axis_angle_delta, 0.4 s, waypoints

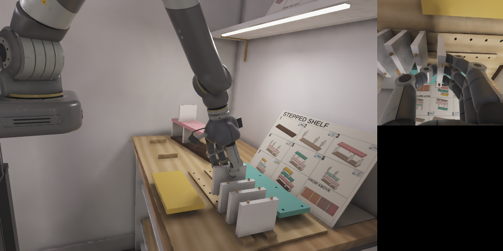R 558 -220 127, 31 -4 -95, 16 99 2, 8, tips 0 -17 175, 30 14 178, 0 14 178, -30 14 178. Base. Camera 122 -715 419, 48 84 -25, 88 -48 6

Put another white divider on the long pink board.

position: 3.8 7.0 5.0; rotation: 0.75 0.49 0.44 0.1; gripper: 0.0; thumb: 0.0 2.9 -1.5; index: 0.0 -1.6 -0.7; middle: 0.0 -1.5 -0.6; ring: 0.0 -1.6 -0.7
base: 0.0 0.0 0.1
